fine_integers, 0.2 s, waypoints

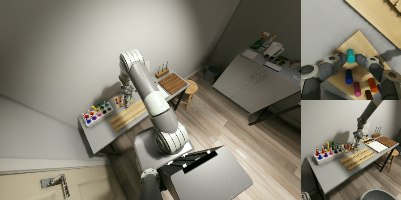R 642 95 798, -4 4 -100, -76 65 6, 15, tips 0 -20 176, 30 121 160, 0 18 178, -30 124 157. Base. Camera 3 129 1702, 48 -21 -85, -40 -92 0
64160,9503,79756,13100,-28303,-847,1472,0,-1997,17573,3034,12094,16036,0,1805,17815,-3034,12401,15745,0,0,0

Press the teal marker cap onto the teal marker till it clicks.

64169,10291,84095,13104,-28317,-656,0,0,-980,17171,3034,11450,16574,0,56,17111,-3034,11701,16345,-107,1,-7
